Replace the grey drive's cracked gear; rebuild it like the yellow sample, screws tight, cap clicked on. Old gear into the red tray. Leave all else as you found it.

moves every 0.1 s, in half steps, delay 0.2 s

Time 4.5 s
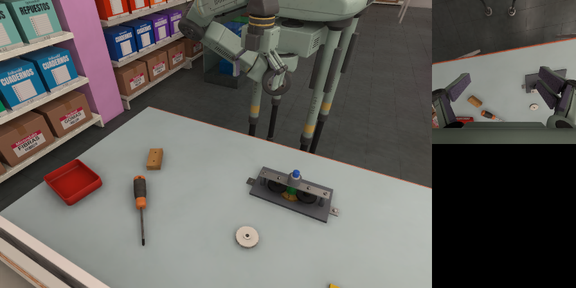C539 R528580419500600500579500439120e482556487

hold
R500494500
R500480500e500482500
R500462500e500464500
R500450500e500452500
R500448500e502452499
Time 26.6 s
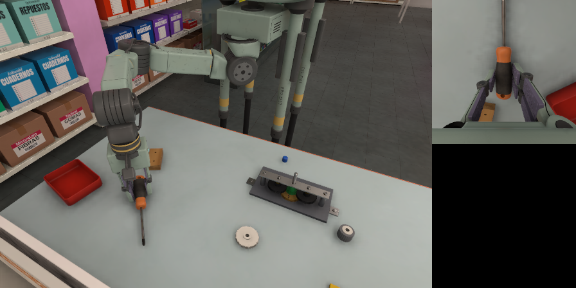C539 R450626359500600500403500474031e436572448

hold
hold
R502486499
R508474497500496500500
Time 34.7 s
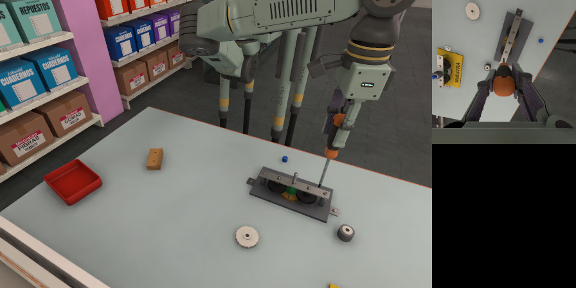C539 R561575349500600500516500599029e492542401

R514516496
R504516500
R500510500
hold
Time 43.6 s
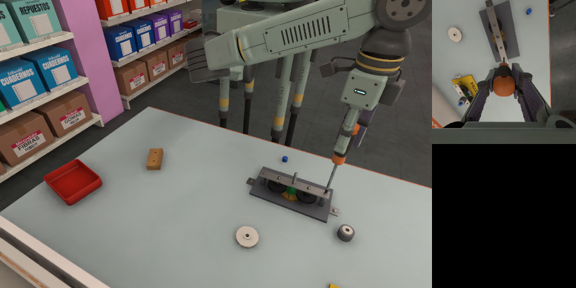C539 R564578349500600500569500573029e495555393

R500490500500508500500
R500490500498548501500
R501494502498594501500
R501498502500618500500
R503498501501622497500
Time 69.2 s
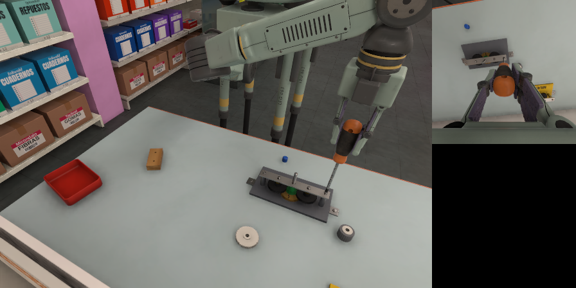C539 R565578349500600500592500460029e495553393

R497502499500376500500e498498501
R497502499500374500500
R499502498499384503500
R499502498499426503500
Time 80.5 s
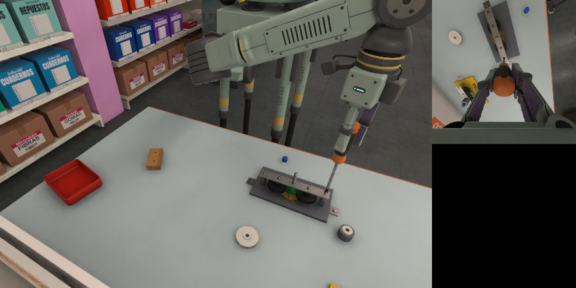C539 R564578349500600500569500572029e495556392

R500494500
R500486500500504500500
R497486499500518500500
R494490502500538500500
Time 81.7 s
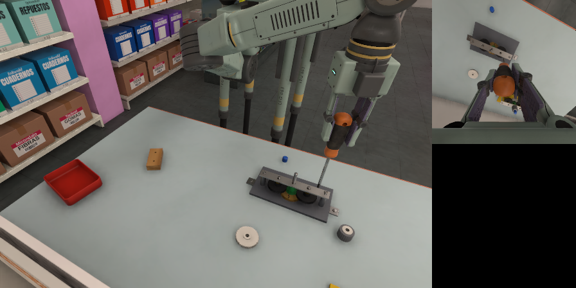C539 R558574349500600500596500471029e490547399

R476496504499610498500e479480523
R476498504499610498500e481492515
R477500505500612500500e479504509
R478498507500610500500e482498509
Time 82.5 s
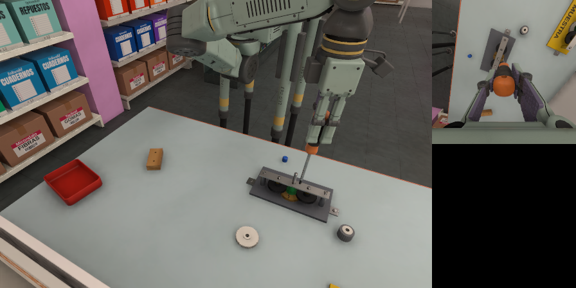C539 R548573351500600499471499404029e482542406

R477498512500610500500e478506510
R477500512500612500500e479502511
R477500512500610500500e480502513
R479498516500612500500e480496517
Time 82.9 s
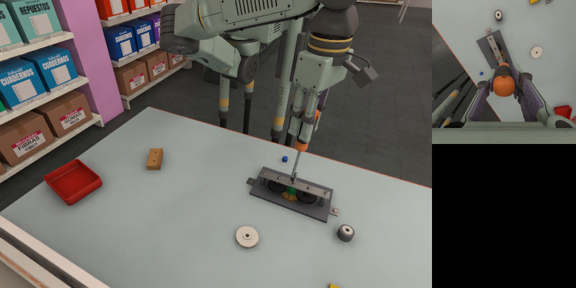C539 R543573354500600499412500453029e477543408

R479498516500610500500e480498517
R480500517500610500500e481496519
R480500517502610499500e480504513
R481500519502610499500e481496519
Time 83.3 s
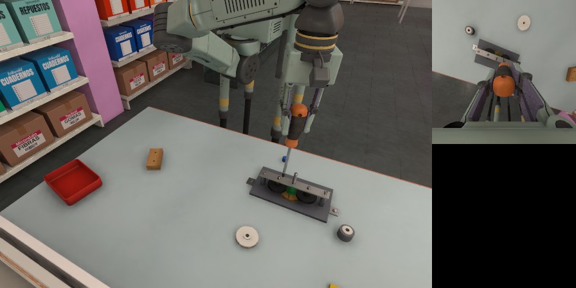C539 R539573357500600499405500530029e473542412

R481500519500612500500e480500517
R482502521500608500500e481498519
R483502518500604500500e481504515
R485504517500594500500e486494519
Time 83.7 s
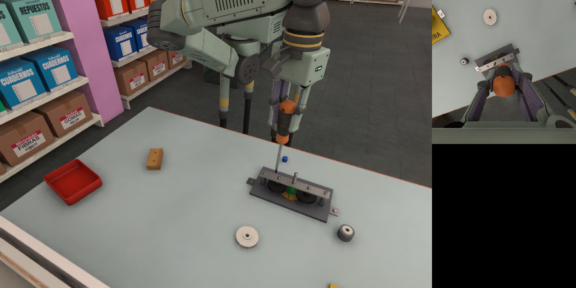C539 R535573361500600499454500589029e469542415

R491506513500570500500e490490518
R495508508500546500500
R498506504
R498504501502506499500
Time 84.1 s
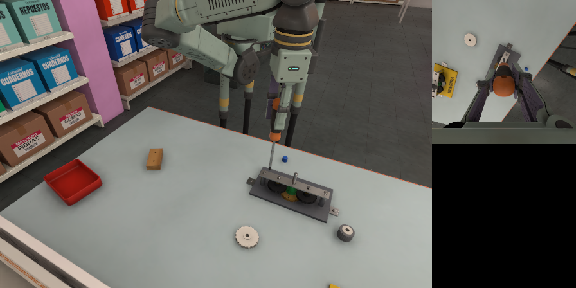C539 R532574364499600499511501599029e466541419

hold
hold
R497502502
R493506507498500501500
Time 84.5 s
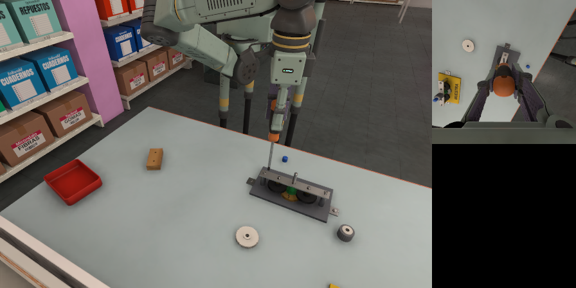C539 R532575364500600500517500599029e466541419

R489512509
R491514508
R496516505
R498516501
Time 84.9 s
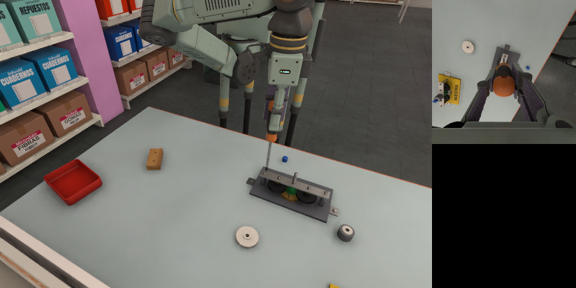C539 R531577365499600499517501599029e464542421

R500510500
hold
hold
R501504497500452500500
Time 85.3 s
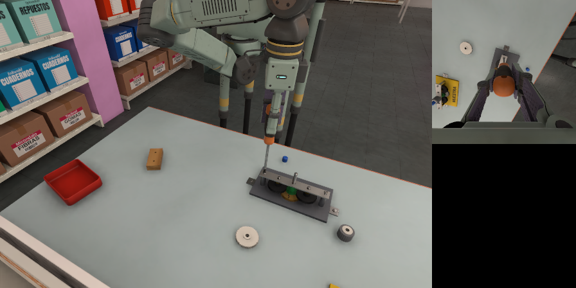C539 R530578366500600500517501599029e463542421

R500506496500404500500
R500506496500380500500e494556461
R501504497500378500500
R501504497500376500500e499534477
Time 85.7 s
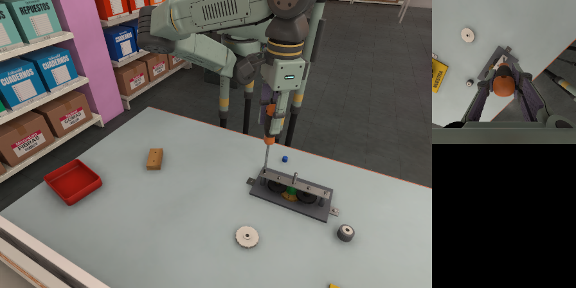C539 R530579365500600500465500594029e463548417

R501504497500378500500e501514490
R502504499500380500500e499504498
R503504498500376500500e500500500
R503502498500376500500e502506496
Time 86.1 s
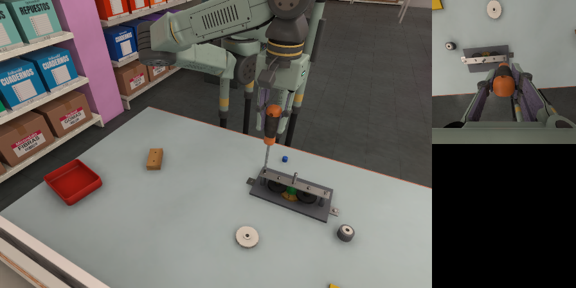C539 R531579365500600499406500534029e463553413

R502502499500376500500e502502499
R503502501500376500500e498500501
R503502501498378501500e498500501
R501502502498380501500e500500500
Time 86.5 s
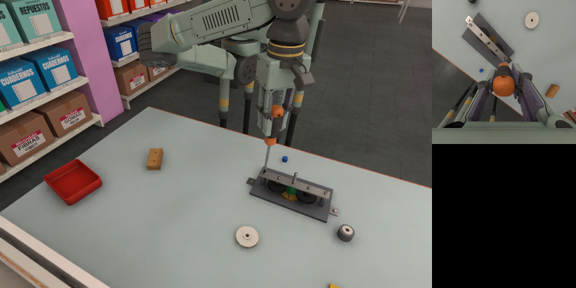C539 R531579365501600500414500450029e463553413

R500502500500378500500e500508496
R500502500500376500500e499502498
R501502502500380500500e499496503
R501502502498378501500e498502501
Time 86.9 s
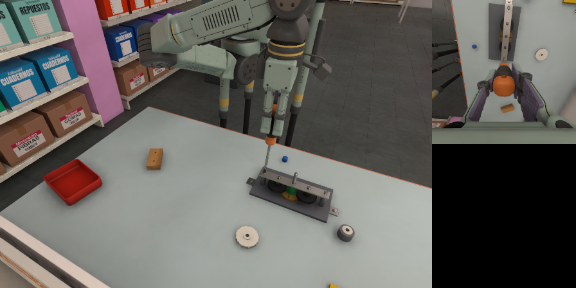C539 R531579365501600500482500402029e463554413

R499502503498378501500e499500503
R498502501500380500500e498498504
R497502499500380500500e498502501
R497502499500376500500e498500501
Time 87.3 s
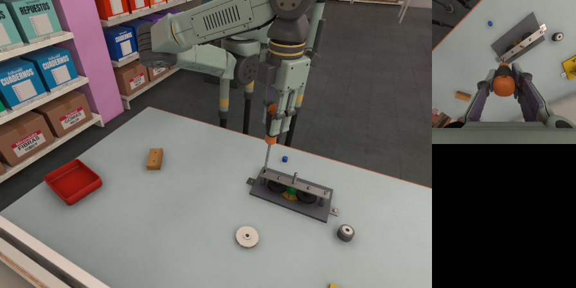C539 R531579366500600500563500422029e463553413

R497502499500378500500e498500501
R497502499500378500500e498500501
R497502499500378500500e498500501
R499502498500380500500e500508496
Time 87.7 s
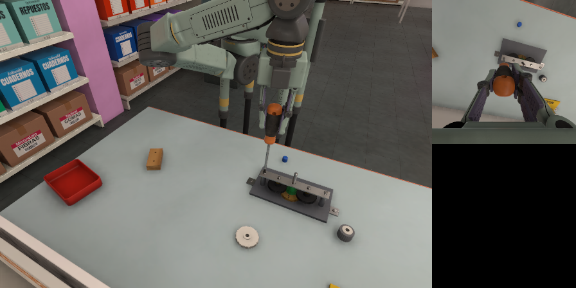C539 R531579366500600501600500499029e463553413

R499502498500388500500
R499502498500428500500
hold
hold
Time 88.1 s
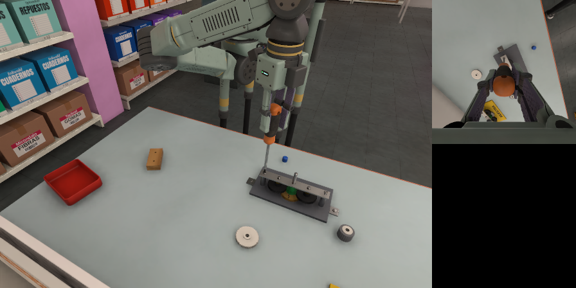C539 R531579366499600501575500566029e463556411

R500502500500500500500
hold
hold
R500496500
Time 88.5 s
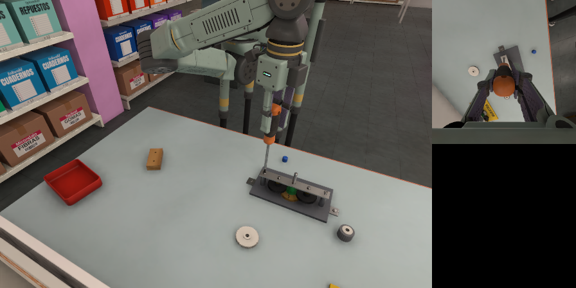C539 R530579366500600500573500568029e463557411

R500490500500510500500
R500490500500550500500
R503494501500594500500e498456530
R503498501500618500500
R503498501497624499500
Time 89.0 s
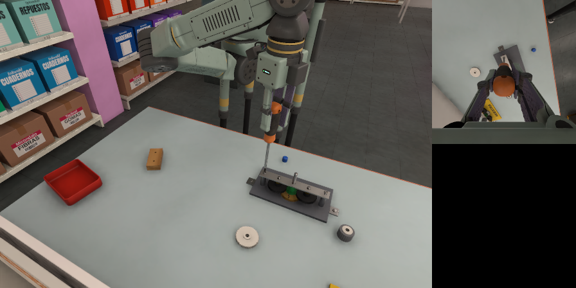C539 R531577366500600501587500550029e463552414

R503500501499622498500e501468523
R502500499500626500500e501482513
R502500499500624500500e502494503
R502500499500622500500e499502498
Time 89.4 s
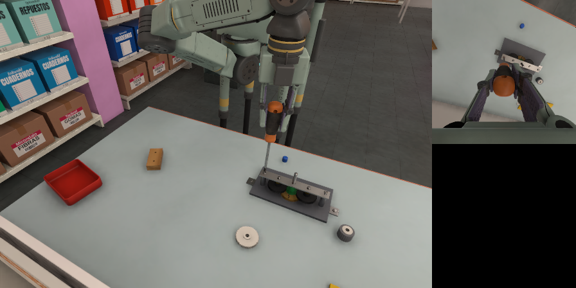C539 R531577366500600500593500464029e464544419

R502500499499622498500e499504498
R501500497499624498500e501498502
R501500497500622500500e502500499
R501498497500622500500e501502497
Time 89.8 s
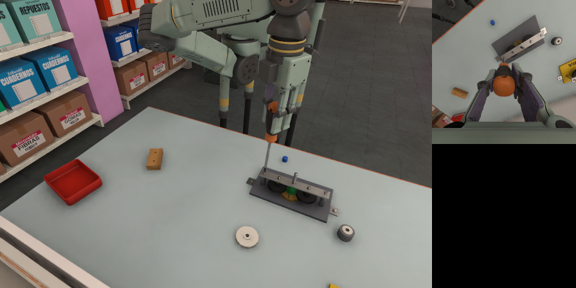C539 R531577366501600500532499405029e464544419

R501500497500624500500e500498500
R499500498500626500500e499498503
R497500499500622500500e499502498
R497500499500624500500e498500501
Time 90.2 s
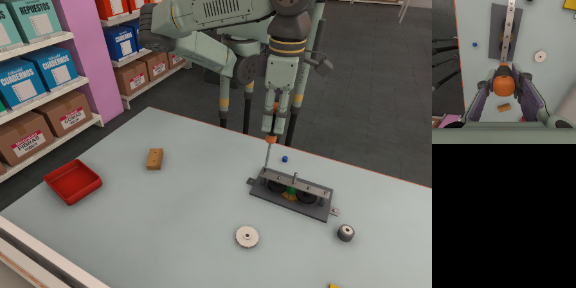C539 R531577365500600499448500415029e464544419

R497500499500624500500e499496503
R497498499500624500500e500502500
R497498499500622500500e500502500
R497500499500624500500e499498503
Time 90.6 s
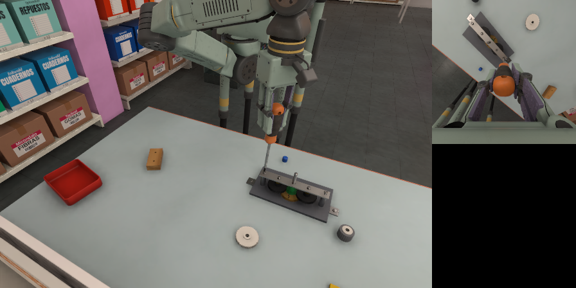C539 R531577365500600499401500486029e464544419

R498500501500626500500e498500501
R499500503498614501500e498500501
R500506500500572500500
R500512500500520500500
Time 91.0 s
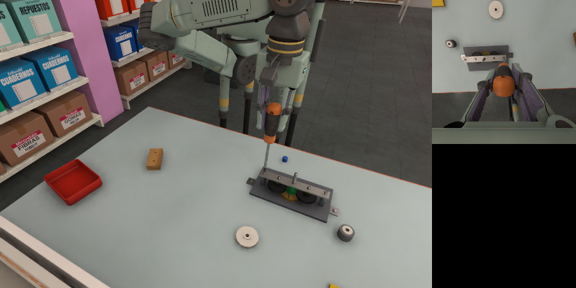C539 R530577365500600499427500568029e464544419

R500510500500456500500e494530483
R502504499500408500500
R501502497500384500500
R502502499500376500500e499536477
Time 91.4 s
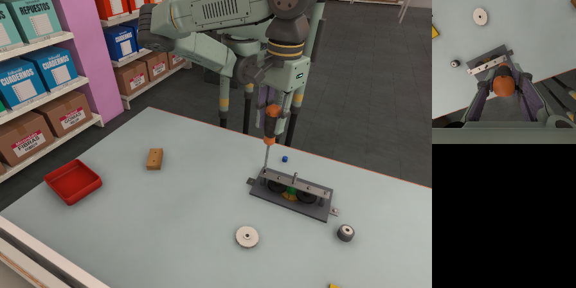C539 R531579365499600499426500567029e463549416

R502502499500376500500e500520488
R502502499500376500500e499502498
R502502499500374500500e500500500
R501502502500376500500e499504498
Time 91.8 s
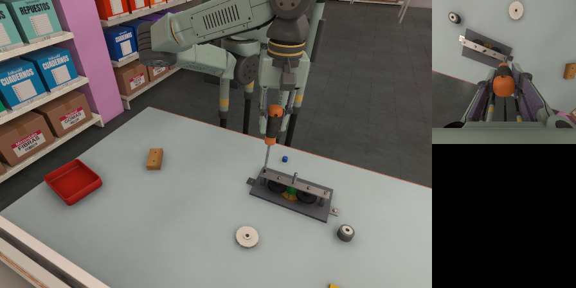C539 R531579365500600499401500487029e463553413

R501502502500376500500e499498503
R501502502500376500500e499504498
R501502502498376501500e501504497
R500502500500376500500e499496503
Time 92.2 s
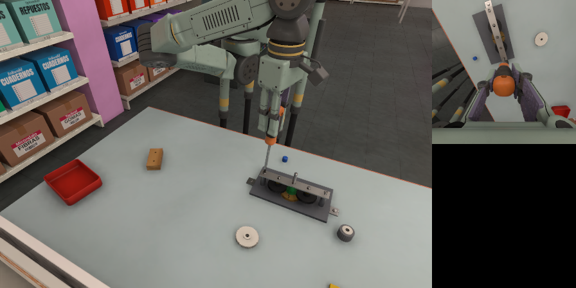C539 R531579365501600499447500415029e463553413

R500502500500376500500e500500500
R498502501498378501500e499504498
R498502501498374501500e498498504
R498502501498378501500e498496504
